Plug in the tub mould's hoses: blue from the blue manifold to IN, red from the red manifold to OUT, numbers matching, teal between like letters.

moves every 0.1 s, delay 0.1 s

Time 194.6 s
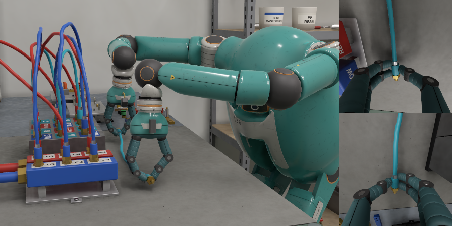C512 R460593614491599513404495471008t500486645i512511646m488511646e460532680 L488595510499599484597505525010t500513642i512486645m488487644e563544513

R494480501492500498500e503487518 L498480506499491508500e508492493
R493474502489501498500 L499473507499488510500
R491472501488502498500 L498470508499487511500t500481491i500518493m500516494
R490473501487501498500t500527485i500478489m500478489 L498473509499487512500
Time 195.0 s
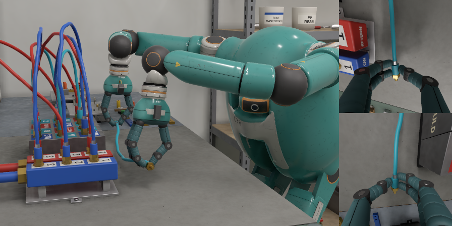C512 R457582614493600498404493474008t500486645i512511646m488511646e462526689 L487584512488597481590519540009t500513643i512486645m488488645e566540510

R489472501487501498500t500530482i500476487m500475487 L497471510500487512500
R489473502487501497500t500533479i500473485m500473485 L497471511500486512500
R488473502486501497500 L497472512501486513500
R487474502486502498500t500532480 L497474512502487513500
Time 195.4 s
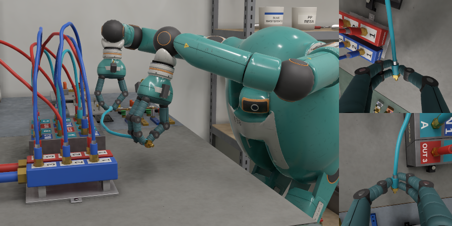C512 R453572614496598480403492476007t500486644i512511646m488511646e465523697 L486573516476594477577533555009t500513643i512486646m488488645e568538508

R487475501487502498500 L497475512502487513500
R486477501487501497500 L496476514502487513500
R485478501486501497500 L495477515503488513500
R483479502486501498500 L495478517504489513500
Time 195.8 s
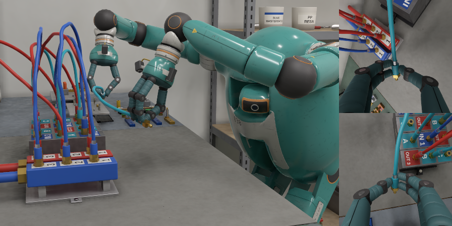C512 R447561614499592461402491480007t500486644i512511646m488511646e469520706 L484562522462589474556545570009t500513643i512486646m488488645e569537508

R481480502486501498500 L495479517505489514500e500497500
R480483502486502497500 L494482518506490515500
R479485501486502498500 L493484519507491515500
R477488501487501498500 L493488521508493514500
